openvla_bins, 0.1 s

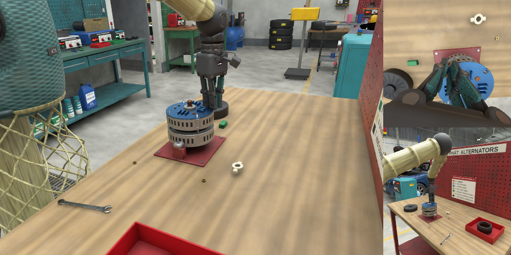R 63 -79 811, 4 91 42, -73 31 -60, 9. Camera 424, -4 -90 -42

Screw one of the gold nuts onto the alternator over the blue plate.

128 128 128 129 127 128 45
